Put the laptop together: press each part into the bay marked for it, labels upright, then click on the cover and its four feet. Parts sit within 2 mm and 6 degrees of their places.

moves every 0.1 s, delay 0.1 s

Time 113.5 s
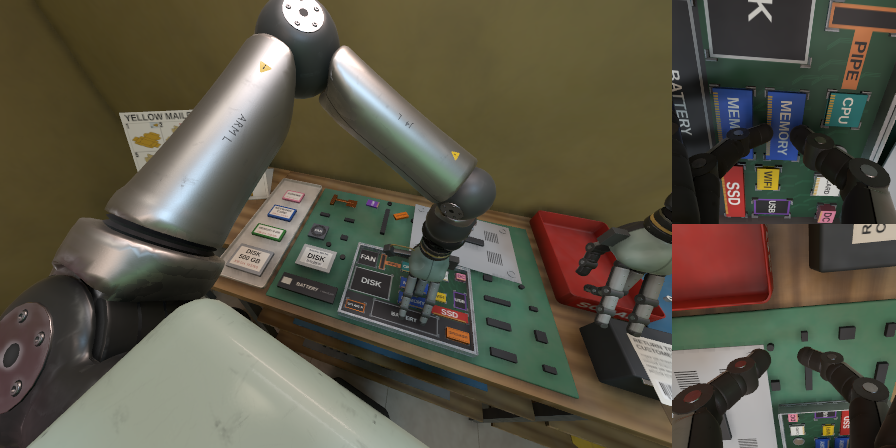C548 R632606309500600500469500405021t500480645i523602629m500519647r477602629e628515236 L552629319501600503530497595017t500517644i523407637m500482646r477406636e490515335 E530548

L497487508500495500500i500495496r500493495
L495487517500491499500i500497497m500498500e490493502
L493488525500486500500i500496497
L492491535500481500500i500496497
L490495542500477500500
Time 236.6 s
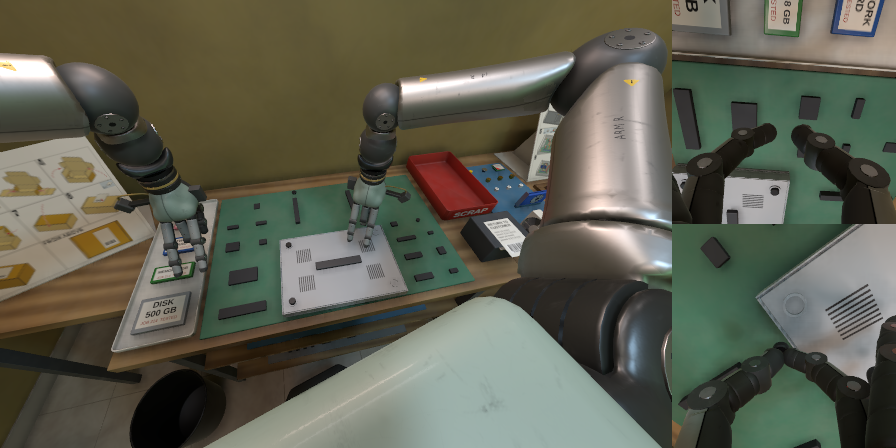C550 R527621355501600502468502405000t500491645i523584643m500507646r477578645e594527335 L425605331499600500479500598011t500515645i523397629m500486646r477399631e397507266 E475550

R513501486
R508501491
R504502495
R501503498
hold
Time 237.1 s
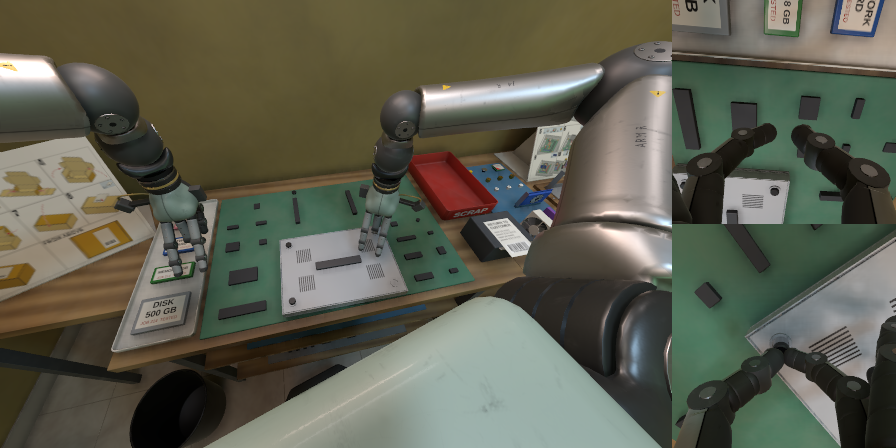C550 R532623351501600502468502405000t500491645i523584643m500507646r477578645e599529333 L425605331499600500479500598011t500515645i523397629m500486646r477399631e397507266 E475550

R499500499
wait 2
R501500499
R501502499500501500500
R501503499
R500504499
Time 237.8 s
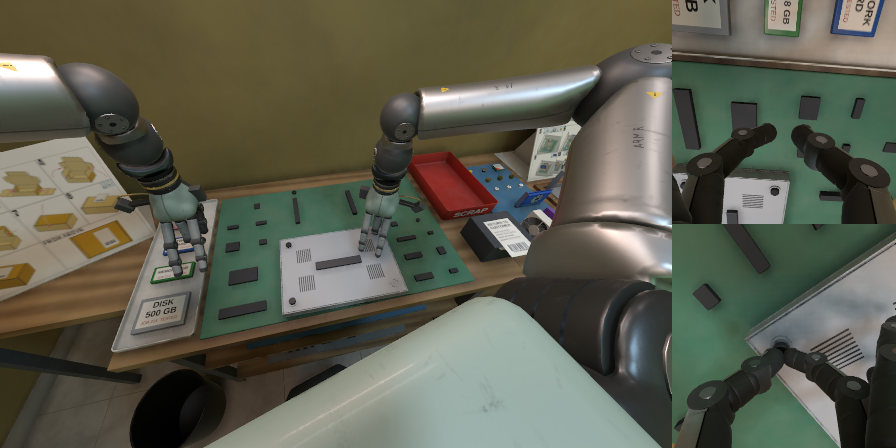C550 R532623351501600501467502406000t500491645i523584643m500507646r477578645e599530333 L425605331499600500479500598011t500515645i523397629m500486646r477399631e397507266 E475550

R500504499
R500504499
R500506499
R500508499
R500510499
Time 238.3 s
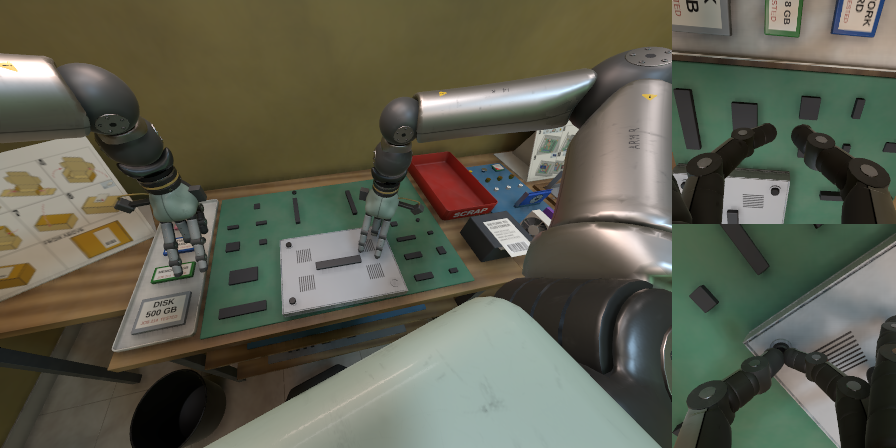C550 R532625352501600502467502406000t500491644i523584643m500507646r477578645e599531334 L425605331499600500479500598011t500515645i523397629m500486646r477399631e397507266 E475550

R500512499
hold
R501511499
hold
hold
R501505499t500506498i500506496m500490497r500502499 L504500502t500499500m500501500r500498498
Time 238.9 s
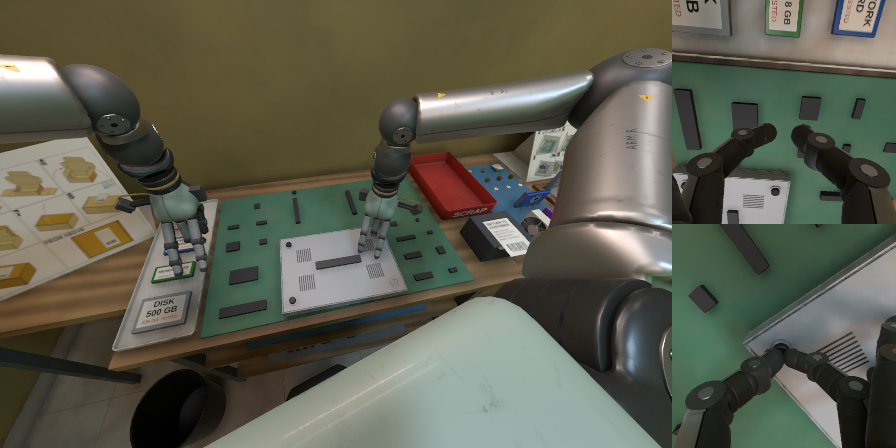C550 R532625352501600502467503406000t500491644i523584643m500507645r477578645e599531335 L425605332499600500479500598011t500515645i523397629m500486646r477399631e397507267 E475550

R501500498500500500500t500501499i500507496m500496499r500512494 L509501505t500496498i500502502m500505498r500499499
R500497499t500496501i500513491m500504501r500517490 L518503509t500498500i500500501m500501500r500498498
R501495499t500494501i500517487m500506501r500516490e499495499 L526504512t500498500m500502500
R503490501500499500500m500507501r500512491 L534505517t500496499i500502502m500505498r500499499
R506486504500498500500i500506495m500504500r500510492 L542507521501499500500t500500501i500500499m500500501r500497497
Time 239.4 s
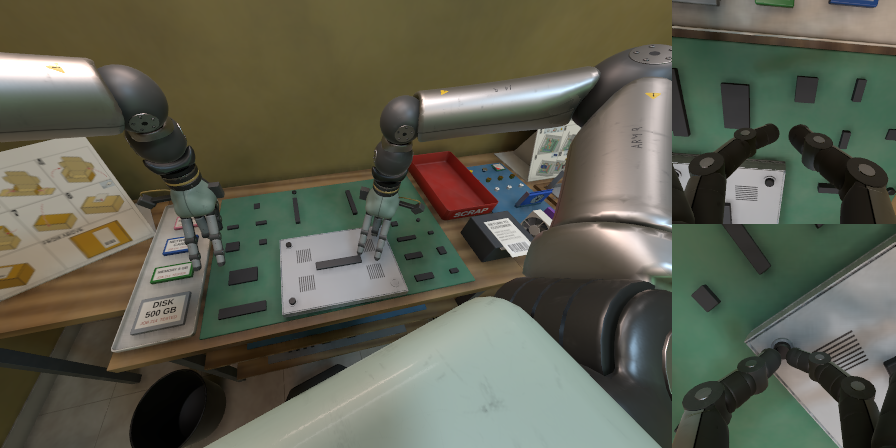C550 R533623352501600502467502405007t500487645i523600632m500512647r477596634e599529333 L436607337499600499479500598005t500512644i523398630m500490646r477400632e405509274 E475550

R511485511500495500500i500503497 L546508524i500499499r500496496
R517486518500493500500 L546509524t500502501i500498498r500496496e541511528
R524486525500491500500r500501499 L546509525i500496497e545512526
R529486529499489500500 L546509525e547516524
R531486532499487500500 L546509524i500498498e549518521
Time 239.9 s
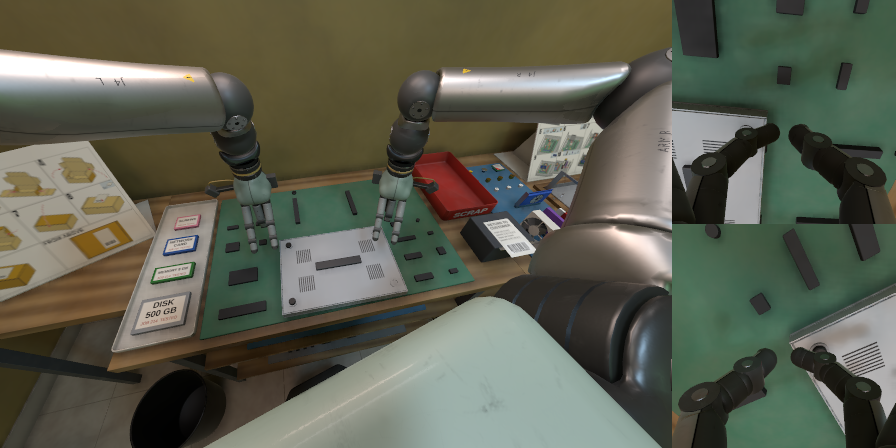C550 R543616363500600501481501402010t500485645i523602629m500513646r477603629e606529328 L461612352499600500478500598007t500513645i523398630m500489647r477401632e427516288 E475550

R531487533500486500500 L543508523
R531487533500487499500 L536507519
R531487533500487499500 L528505514
R530487533500487499500 L518503509
R529488530500488499500 L509501505
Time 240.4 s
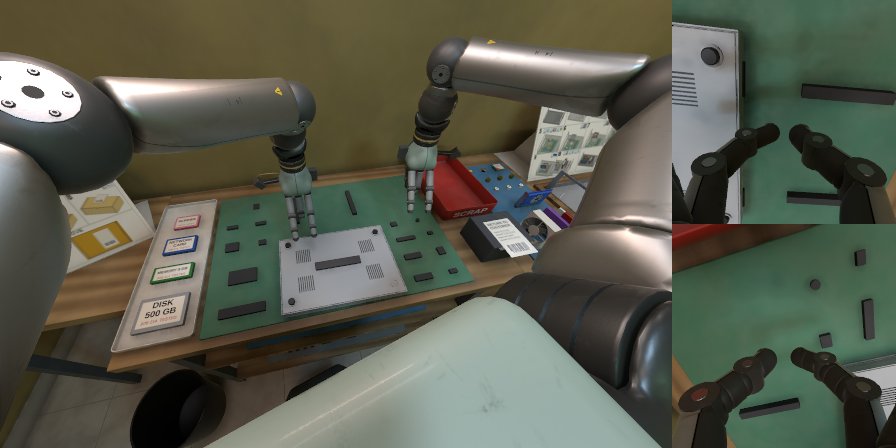C550 R560610382500600500506500400010t500485645i523602629m500513646r477603629e606528327 L479616362499600500478500598007t500513645i523397629m500489647r477401632e448524294 E475550

R525489526500489499500 L504500501
R519491520501491500500
R512493513501495500500
R508495507500497499500
R503497502
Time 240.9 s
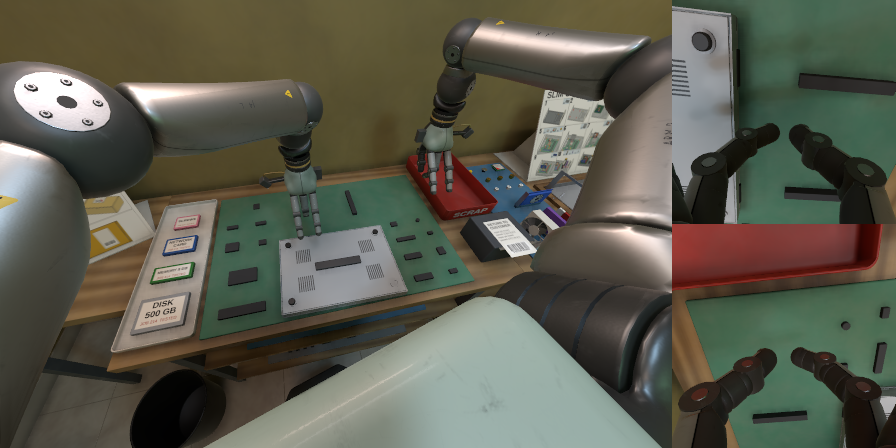C550 R570606392500600499520499402010t500485645i523602629m500513646r477603629e603525328 L481616362499600500478500598007t500513645i523397629m500489647r477401632e450524294 E475550

hold
R500499498501500500500
hold
hold
R499499499
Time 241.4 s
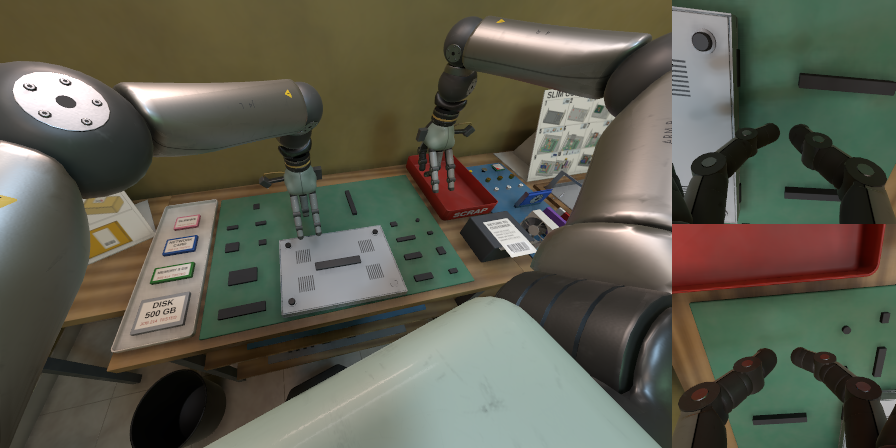C550 R571605393501600500521500402010t500485645i523602629m500513646r477603629e603524328 L481616363499600500478499598007t500513645i523397629m500489647r477401632e450524294 E475550

hold
hold
R499498498
hold
hold
L499500498
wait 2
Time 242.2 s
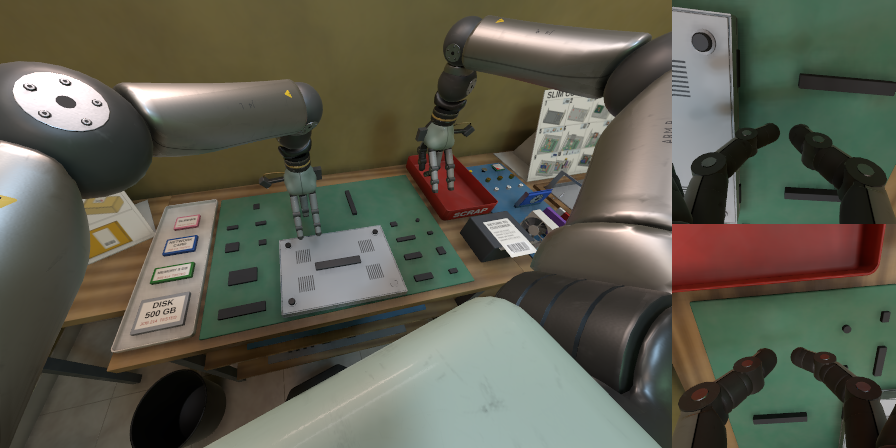C550 R570605393501600500521500402010t500485645i523602629m500513646r477603629e603524328 L481616362499600500478499598007t500513645i523397629m500489647r477401632e450525294 E475550

R497499499 L498499497
R494499499500499500500 L495499497500499500500 B500499498
R490499500 L491499496 B500497494
R487499501500499500500 L488499495500498500500 B500496491
R483499501500498500500e485494507 L486499494500498500500 B500495490
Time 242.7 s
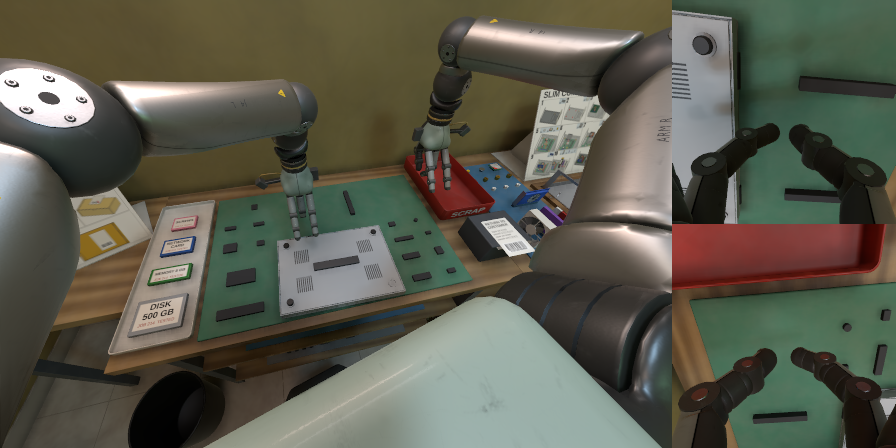C550 R567605394501600500522499402010t500485645i523602629m500513646r477603629e600524330 L477616361499600500476500597007t500513645i523397629m500489647r477401632e446524294 E475550

R478498501500497500500 L481499493500497500500 B500494487
R474498501500497500500 L477499492500497500500 B499493485
R472499501500497501500 L476499491500497500500 B499492483
R469499500500496500500 L474499489500496500500 B500491481
R466498501501496500500 L472499488500496500500 B500490479
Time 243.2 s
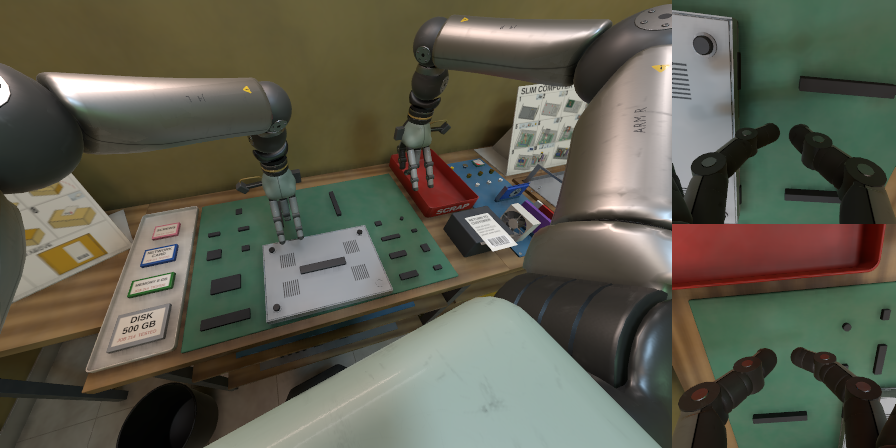C550 R552605395501600499528499404010t500485645i523602629m500513646r477603629e591521334 L465616358499600500470499596007t500513645i523397629m500489647r477401632e434521292 E475550

R464499501500495500500 L469499488500496500500 B500489478
R464499500500495500500 L469499487500496500500 B499489478
R463499499500496500500 L469499486500495500500 B499489478
R462498498500496501500 L469499485500495500500 B499489477
R463498497500495501500 L470499484500495500500e478495489 B500489478
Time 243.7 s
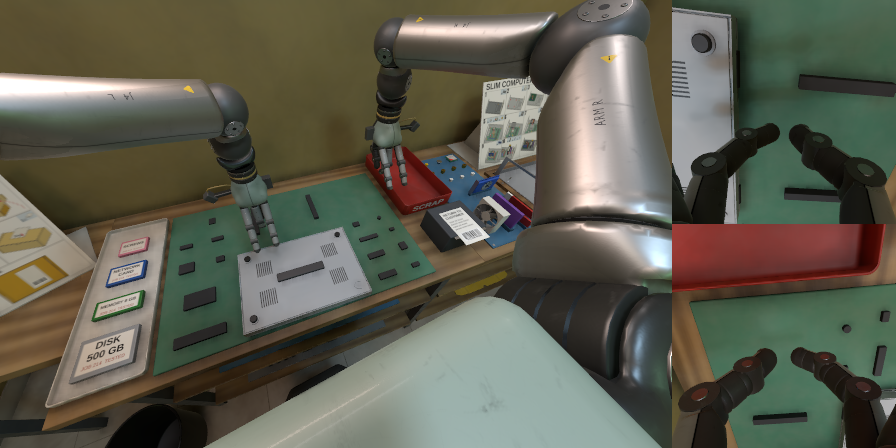C550 R532605396501600499536499407010t500485645i523602629m500513646r477603629e577520339 L449616351499600500462499593007t500513645i523397629m500489647r477401632e417519286 E475550

R464499498501495500500 L471499485499496500500 B500490478
R465499497501496500500e470497505 L472499486499496500500 B500490479
R467499496500496500500 L474499486500496500500 B499491480
R471499496500497500500 L477499486500496500500 B499492482
R473499495500497500500 L478499486500497500500 B500492483
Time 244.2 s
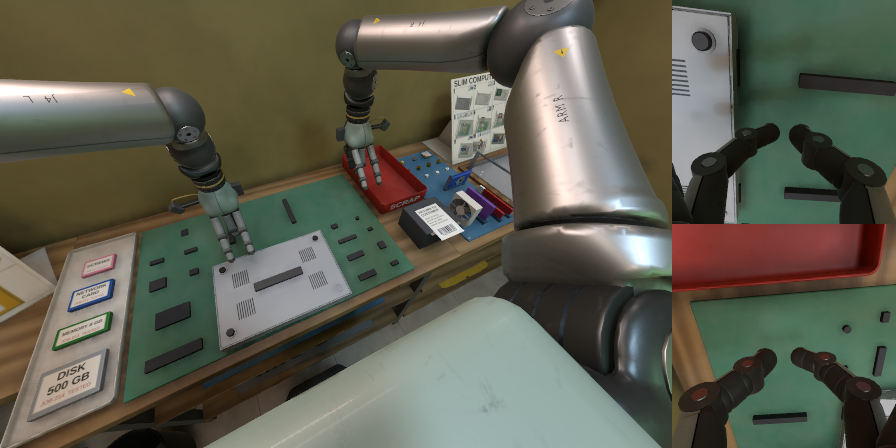C550 R514605395501600500543499410010t500485645i523602629m500513646r477603629e563518341 L434616343499600500455500589007t500513645i523397629m500489647r477401632e406517279 E475550

R476499496500497501500 L481499488500497500500 B500493485
R480499497500497501500 L484500490 B500494488
R484499497 L488500491500498500500 B500495490
R488498497501499500500 L490499493 B500496493
R492499497 L494499495500499500500 B500498495
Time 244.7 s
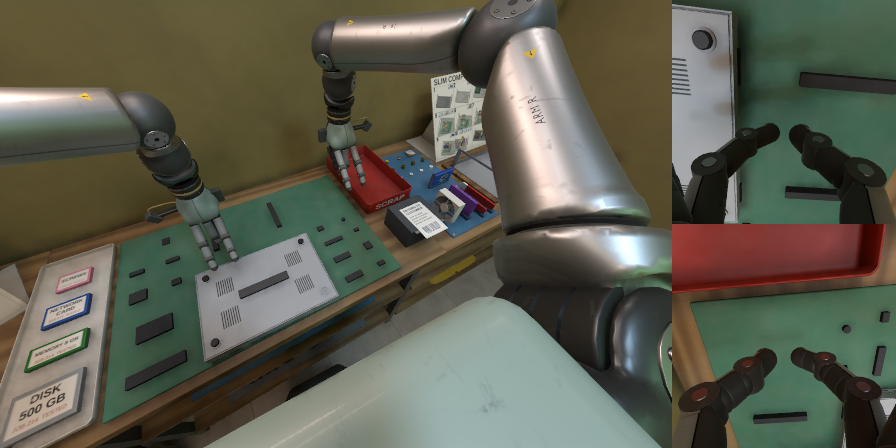C550 R504605394501600500547500412010t500485645i523602629m500513646r477603629e556519342 L427616339500600500452500587007t500513645i523397629m500489647r477401632e399516274 E475550

L497499497
hold
hold
hold
hold
L497500502
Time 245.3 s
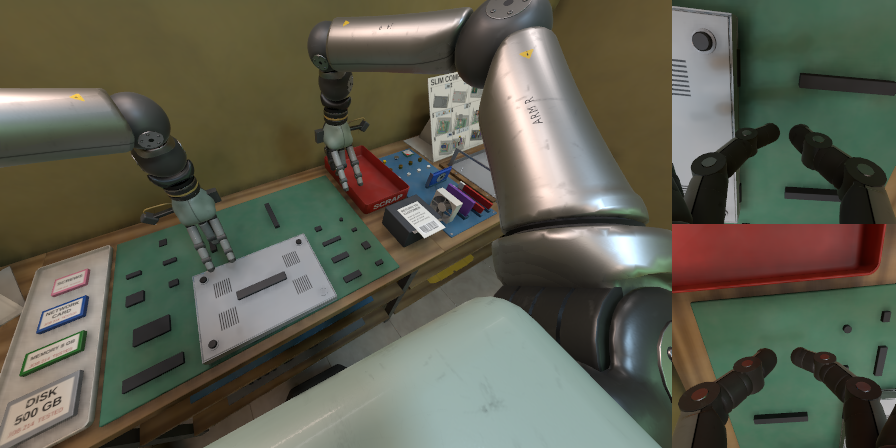C550 R503605393501600500547500412010t500485645i523602629m500513646r477603629e556519342 L426616339500600500451500587007t500513645i523397629m500489647r477401632e399516274 E475550

L494501506
L489503513
L483504521
L477506529501500500500
L472506535
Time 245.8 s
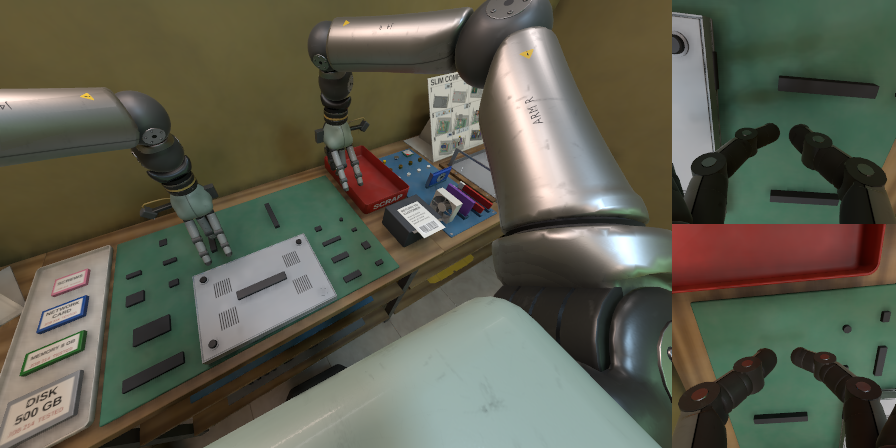C550 R503605393501600500547500412010t500485645i523602629m500513646r477603629e556519342 L420618347500600500451500587007t500513645i523397629m500489647r477401632e403520279 E475550

L469507537501500501500e523527525
L470508537
L475507530501499501500
L480504524
L486503516
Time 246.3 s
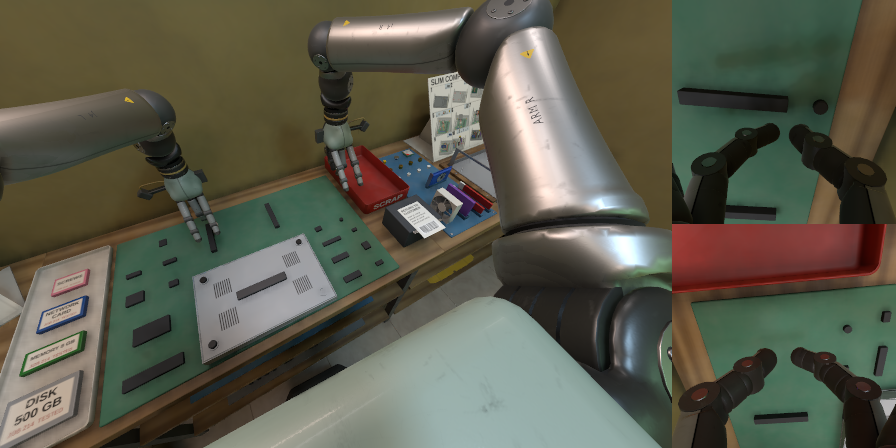C550 R503605393501600500547500412010t500485645i523602629m500513646r477603629e556518341 L405622365499600500451499587007t500513645i523397629m500489647r477401632e418534291 E475550

L493502509
L497502502
L499503499
L499503497501500500500
hold
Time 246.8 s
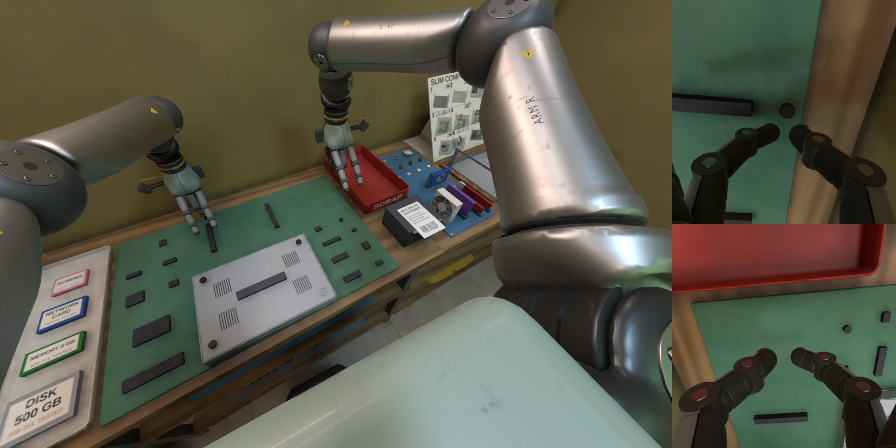C550 R503605393501600500547500412010t500485645i523602629m500513646r477603629e556519342 L402624370499600501451499587007t500513645i523397629m500489647r477401632e422539294 E475550

hold
hold
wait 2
L501499497
L501499496
L501499496
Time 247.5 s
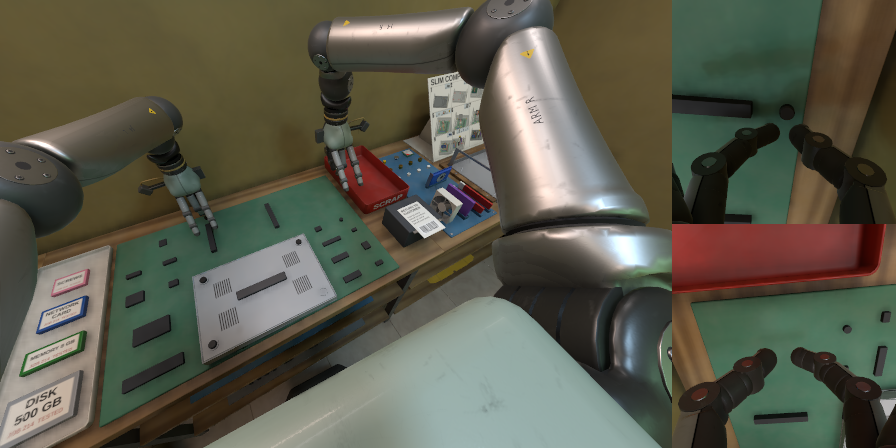C550 R503605393501600500547500412010t500485645i523602629m500513646r477603629e556519342 L402624370499600501451498587007t500513645i523397629m500489647r477401632e421539293 E475550

hold
hold
L500505498
L499510498
L499512497
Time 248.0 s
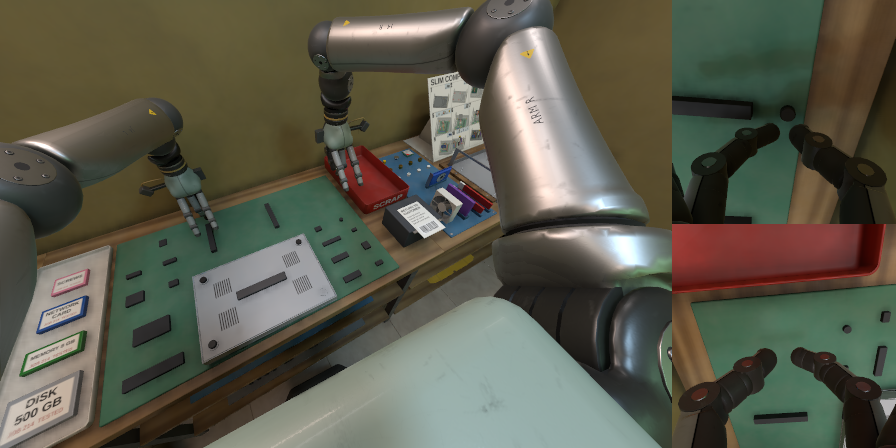C550 R503605393501600500547500412010t500485645i523602629m500513646r477603629e556519342 L402626370499600501451498587007t500513645i523397629m500489647r477401632e421540293 E475550

L499510497501500500500
L499508498
L499506498
L500504497
L500502497
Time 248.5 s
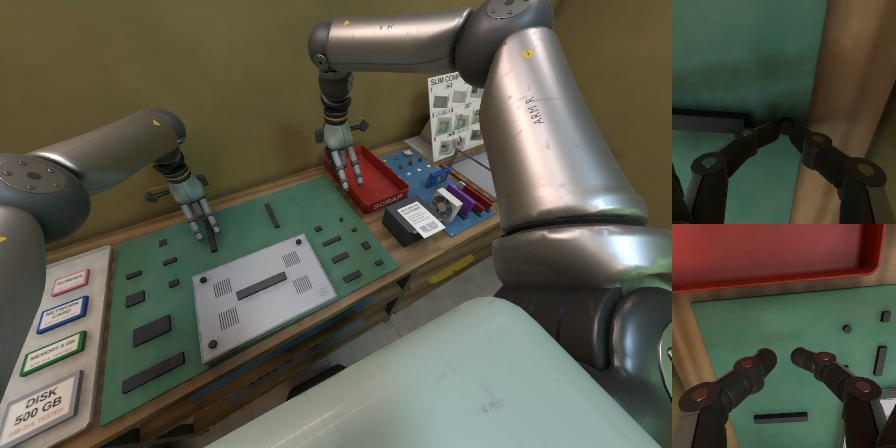C550 R503605393501600500547500412010t500485645i523602629m500513646r477603629e556519342 L401630370499600502451498587007t500513645i523397629m500489647r477401632e420543293 E475550

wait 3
L501500497t500496500m500504500r500497497
Lt500495500m500506500
Lt500495500m500503500
Lt500494499m500500499
Lt500496498i500501501m500507497
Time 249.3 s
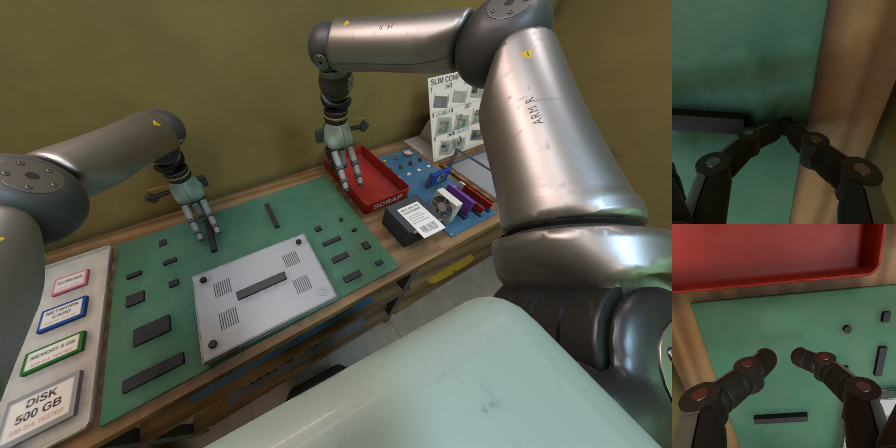C550 R503605393501600500547500412010t500485645i523602629m500513646r477603629e556519342 L401630370499600502451497587003t500511646i523397629m500490648r477401633e420543293 E475550

Lt500495497i500505504m500511495r500499499
Li500506505m500511496r500501501
L500501497t500495498i500506505m500510496r500503503
Lt500494497i500506505m500511495r500504503
Li500506505r500505504
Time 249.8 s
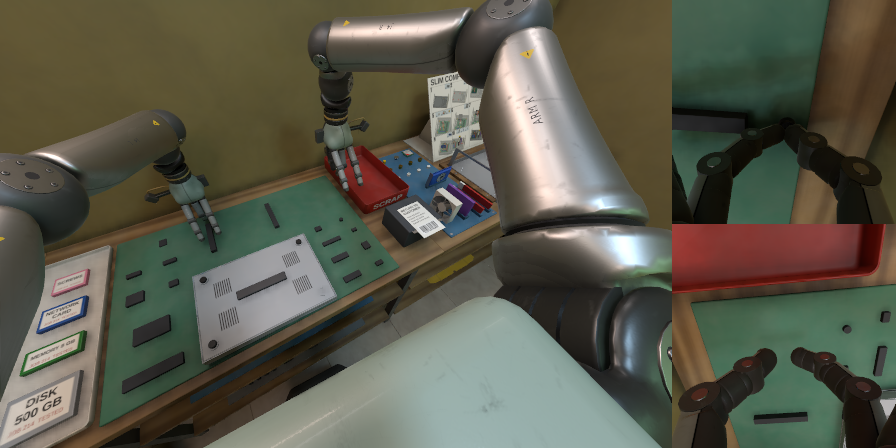C550 R503605393501600500547500412010t500485645i523602629m500513646r477603629e556519342 L401630370499600502451498587000t500509645i523403633m500494646r477404635e420543294 E475550

Li500507505r500505504
Li500507504r500505503
hold
Li500505503
Li500507504
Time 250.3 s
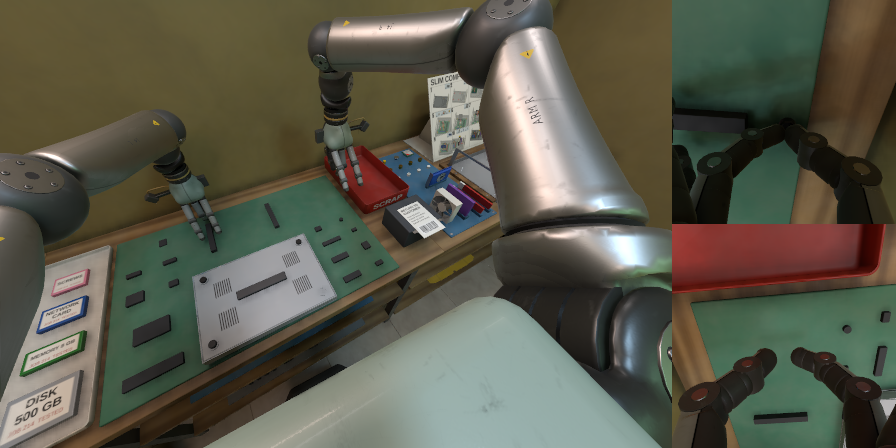C550 R503605393501600500547500412010t500485645i523602629m500513646r477603629e556519342 L401630370499600502451498587000t500509644i523413640m500494646r477414642e420543294 E475550

L500500497
L500498497
L502494496
L505490494i500502501
L512486489
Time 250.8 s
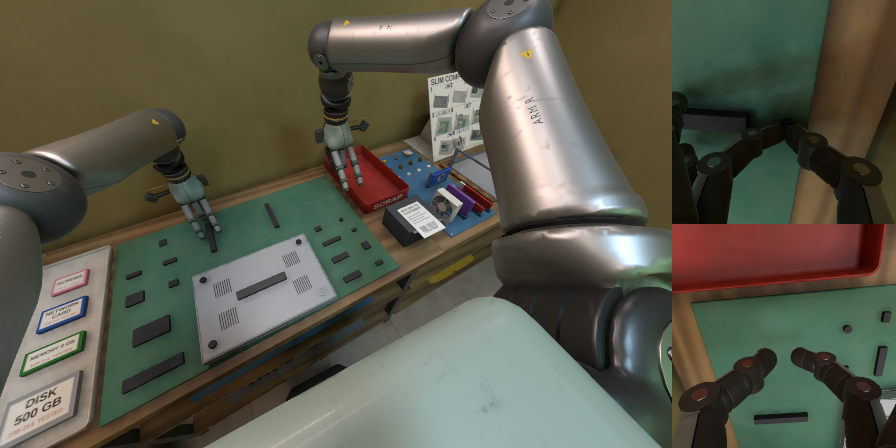C550 R503605393501600500547500412010t500485645i523602629m500513646r477603629e556519341 L402629370499600502451498587000t500510644i523419644m500494646r477416643e420541293 E475550

L520481483
L529482478
L537487473
L543493470
L545496469
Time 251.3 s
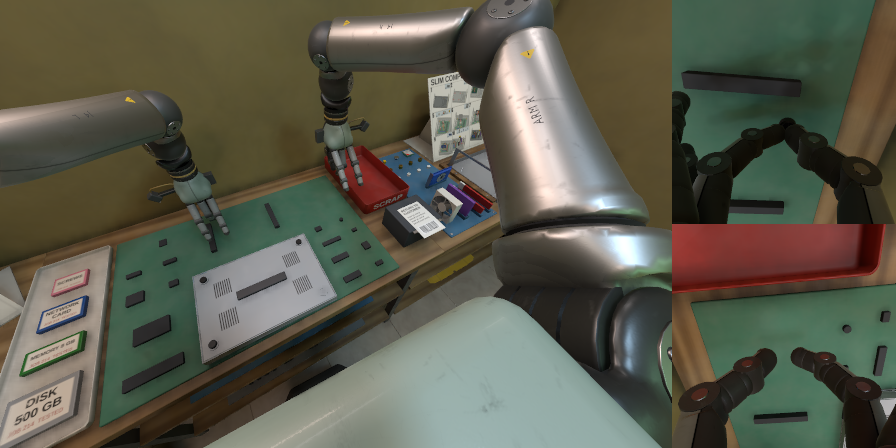C550 R503605393501600500547500412010t500485645i523602629m500513646r477603629e556519342 L417621359498600503451497587000t500510644i523420645m500494646r477416643e408528284 E475550

L546497468499501499500
L546498468e498493496
L545499469
L545499469
L546500468
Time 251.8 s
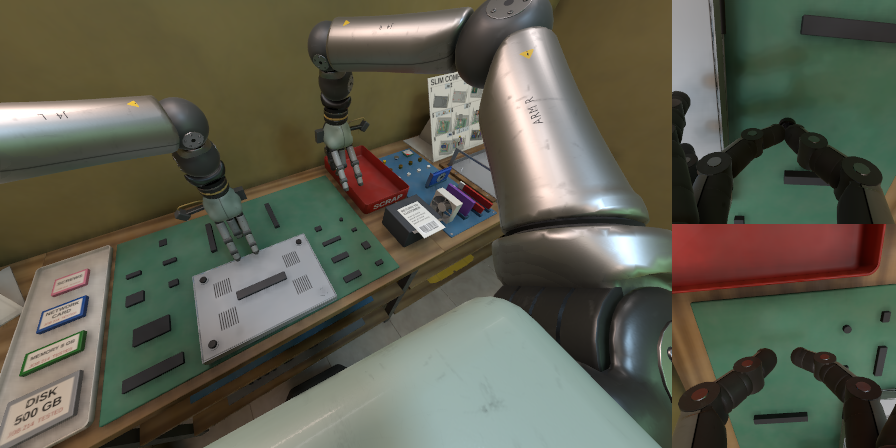C550 R503605393501600500547500412010t500485645i523602629m500513646r477603629e556519342 L442620343499600502451498587000t500510644i523420645m500494646r477416643e405524282 E475550

L546500468
L546499468
L544499470500501500500e517496508
L545499470e524487507
L546499469e527489508
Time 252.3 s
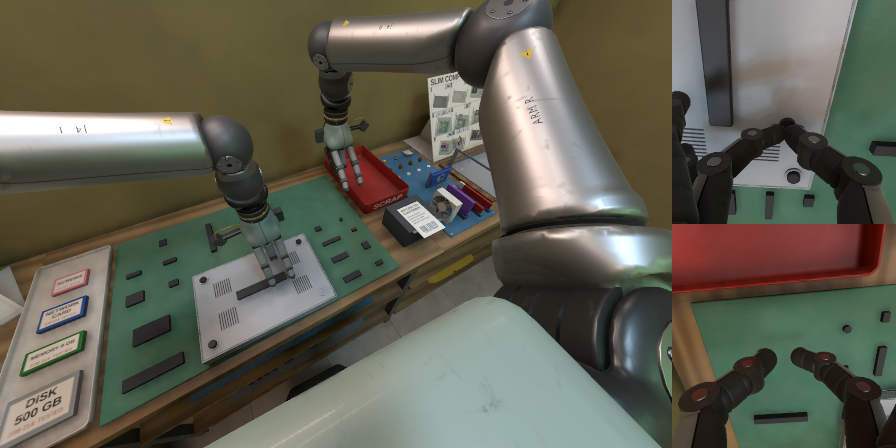C550 R503605393501600500547500412010t500485645i523602629m500513646r477603629e556519342 L467621326498600502452497588000t500510644i523420645m500494646r477416643e413521285 E475550

L545500468e526496509
L544500470
L539499473
L532499477
L523500483
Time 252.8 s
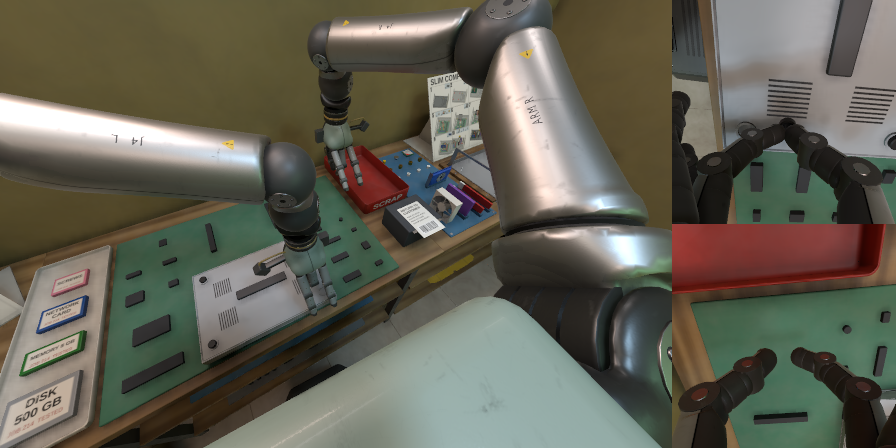C550 R503605393501600500547500412010t500485645i523602629m500513646r477603629e555519342 L490620311498600502452497588000t500510644i523420645m500494646r477416643e427520290 E475550

L514501489
L507502494
L502503497
L500503498
hold
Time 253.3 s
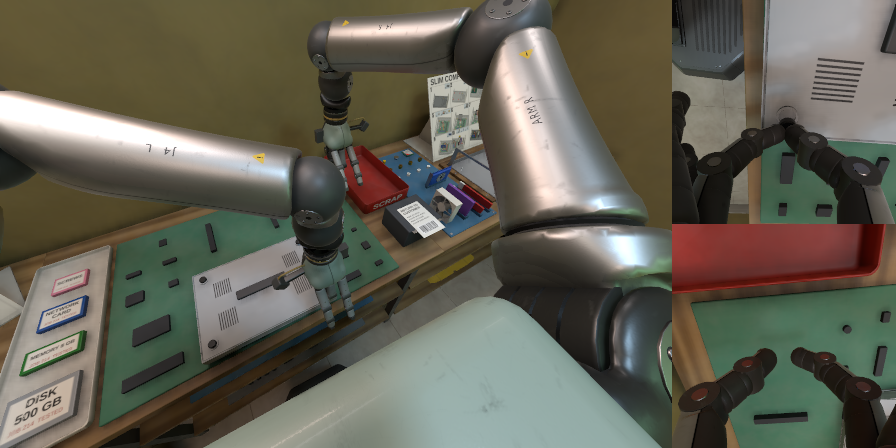C550 R503605393501600500547500412010t500485645i523602629m500513646r477603629e555519342 L496622307499600502452498588000t500510644i523420645m500494646r477416643e431521291 E475550

hold
hold
hold
L499499500
L499499501
hold
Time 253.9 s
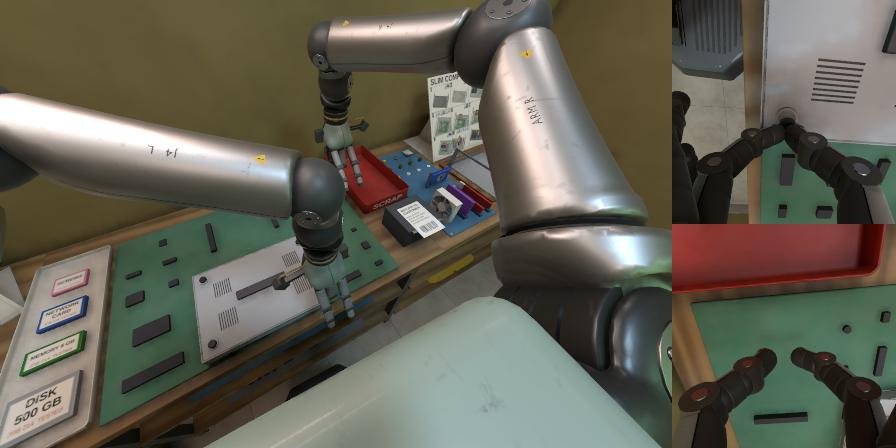C550 R503605393501600500547500412010t500485645i523602629m500513646r477603629e555519342 L496622307499600502452498588000t500510644i523420645m500494646r477416643e430521291 E475550

hold
hold
L498500497500501500500
L497501496500502500500
L498501497
L499501498
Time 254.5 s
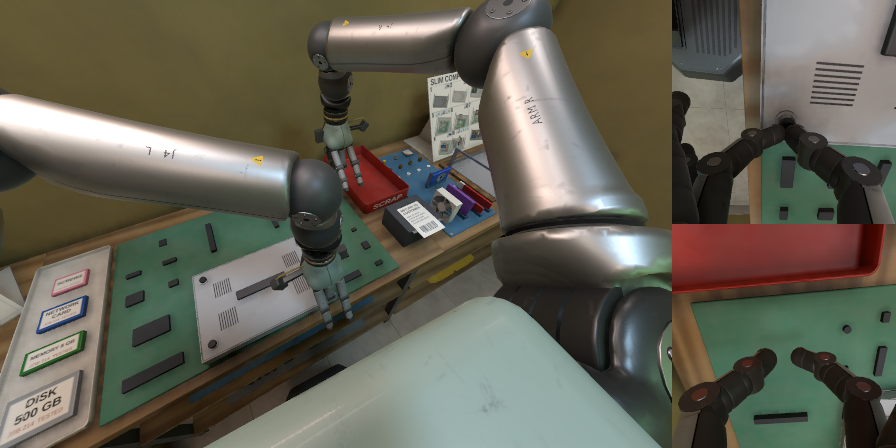C550 R503605393501600500547500412010t500485645i523602629m500513646r477603629e555519342 L495622307499600502454498589000t500510644i523420645m500494646r477416643e430522291 E475550

L500503499
L500504499
L500504499
L500504499
L499505499
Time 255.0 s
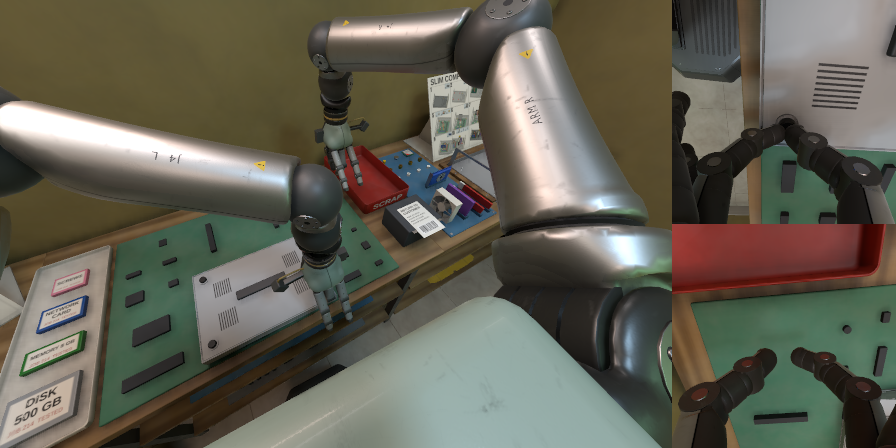C550 R503605393501600500547500412010t500485645i523602629m500513646r477603629e555519342 L496624307499600502454498589000t500509644i523420645m500494646r477416643e430523292 E475550

L498507498
L499510499
L500511499
hold
L499511499
hold
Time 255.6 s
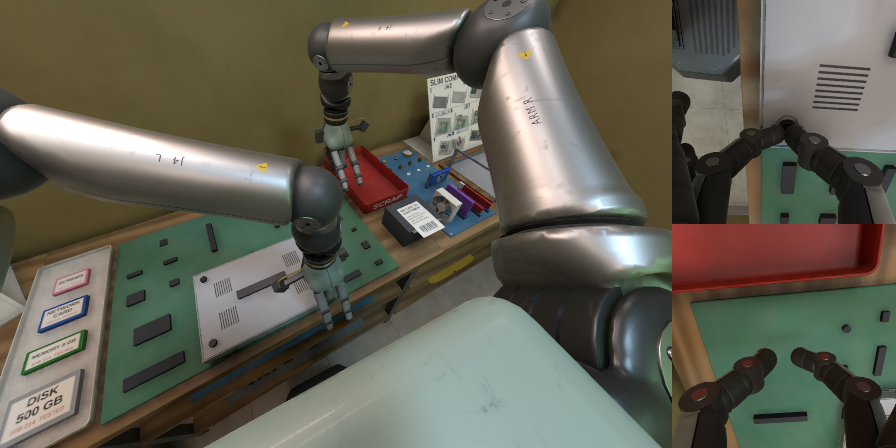C550 R503605394501600500547500412010t500485645i523602629m500513646r477603629e555519343 L495625307499600503454497589000t500509644i523420645m500493645r477416643e430523293 E475550

hold
L499505499t500496499i500499499m500508498r500494496
L499499498t500507501i500489494m500495501r500493496
L499497498500500500500t500518501i500485491m500481501r500487491
L498495498t500522501i500484490m500476501r500483487
L496490498i500488491
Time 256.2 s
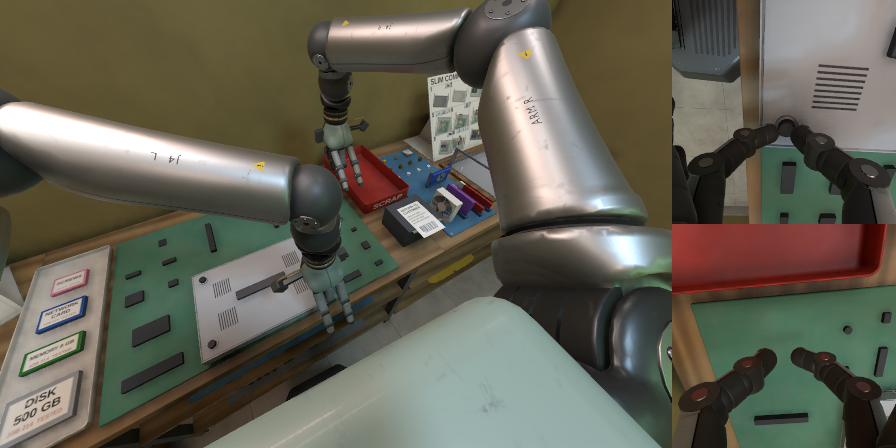C550 R503605393501600500547500412010t500485645i523602629m500513646r477603629e555519342 L495624306499600502454497589025t500522645i523407637m500479646r477405636e430523291 E475550

L491486497i500491492r500494494
L483484496t500505500r500497497
L474483496e475487487
L465483495e467488483
L457484494i500496496e460489478
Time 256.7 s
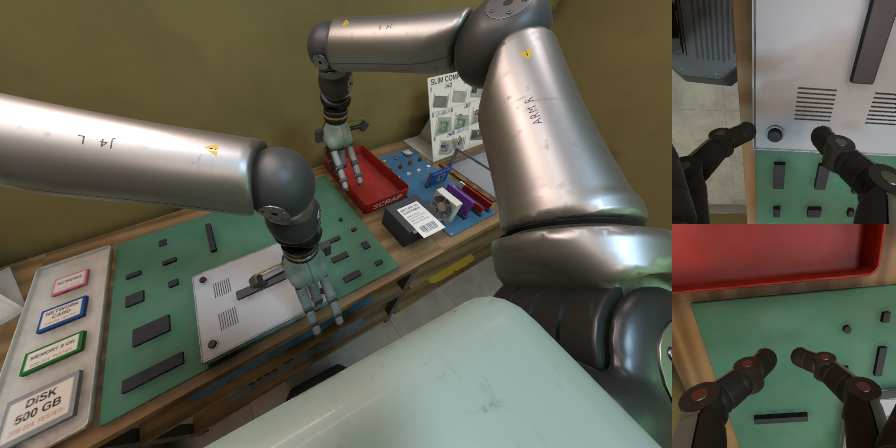C550 R503605393501600500547500412010t500485645i523602629m500513646r477603629e555519342 L484616305499600502454497589045t500532645i523402633m500469646r477398629e418517285 E475550

L454485493
L453486493e462485470
L453486493i500494494e467481465
L453486493e467487464
L453486493e467494465
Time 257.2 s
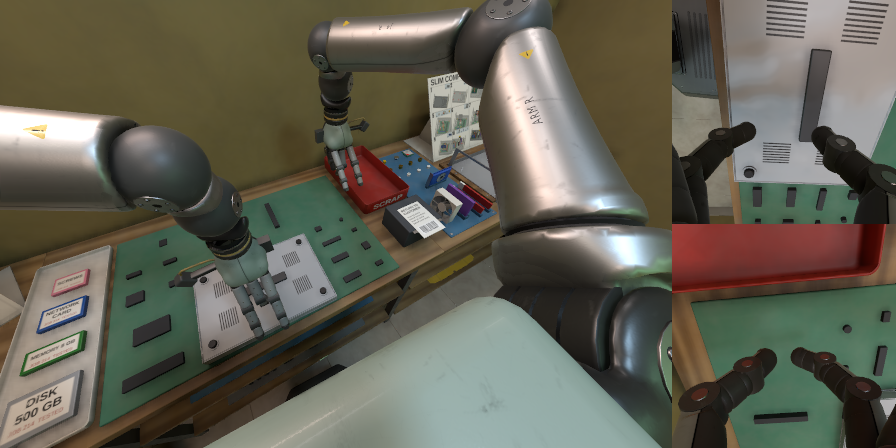C550 R503605393501600500547500412010t500485645i523602629m500513646r477603629e555518342 L461608302499600502454497589045t500532645i523402633m500469646r477398629e401510272 E475550

L455487494i500496496
L462490495
L471492496
L481493497
L489495498
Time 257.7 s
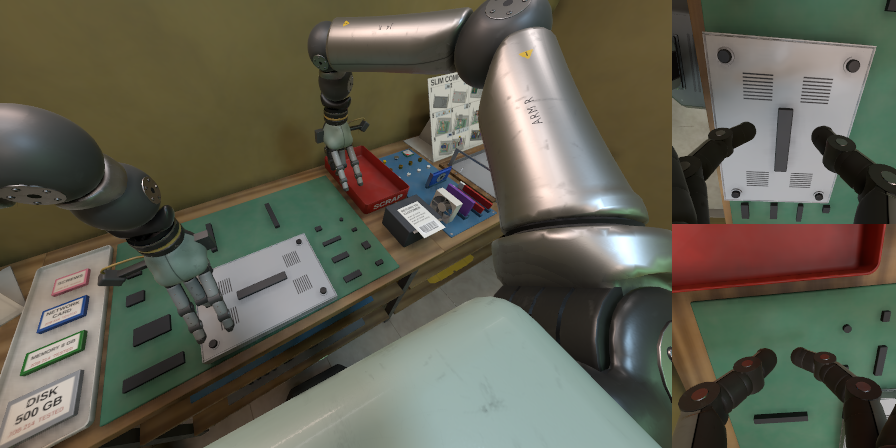C550 R503605394501600500547500412010t500485645i523602629m500513646r477603629e556519342 L440603300499600502454498589045t500532645i523402633m500469646r477398629e385509253 E475550

L495497498i500496496
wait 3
Li500496496
hold
L501500499
hold
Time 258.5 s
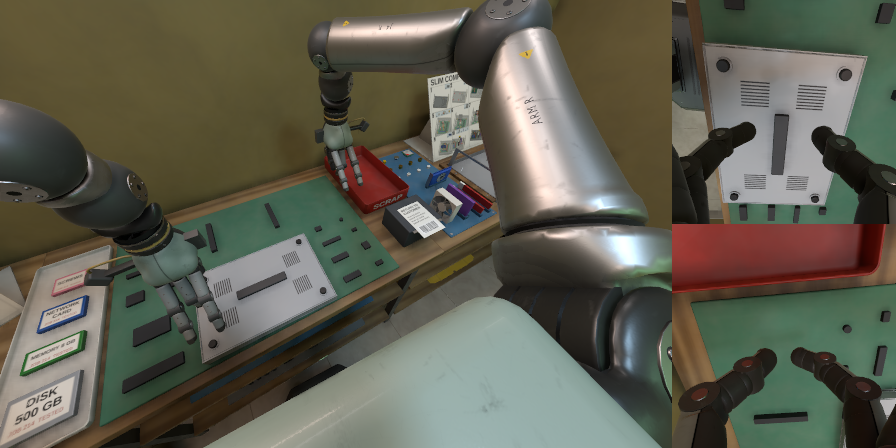C550 R503605394501600500547500412010t500485645i523602629m500513646r477603629e556519342 L438602299499600502454498589045t500532645i523402633m500469646r477398629e385509252 E475550

Li500496496
L501499499
hold
hold
Li500496496
hold
hold
hold
Li500496496
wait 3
Li500496497
hold
hold
Li500496496
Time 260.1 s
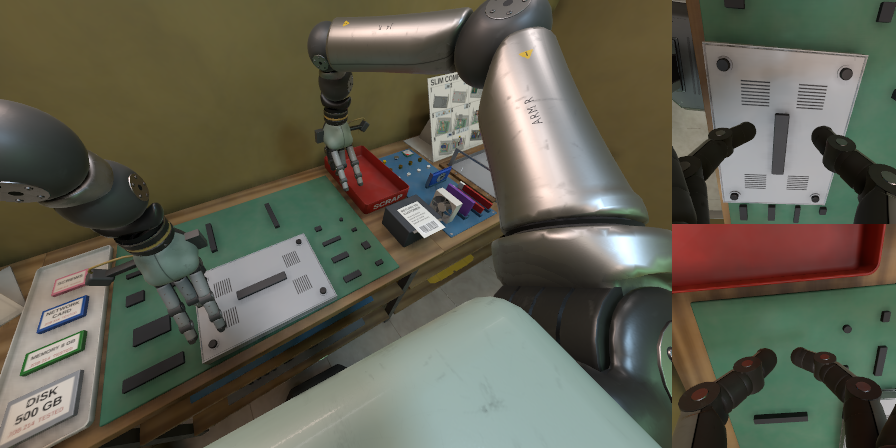C550 R503605394501600500547500412010t500485645i523602629m500513646r477603629e556519342 L438602299499600502454498589045t500532645i523401632m500469646r477398629e385509252 E475550

hold
Li500496497
Li500497498
Li500497497
hold
Li500498498
done
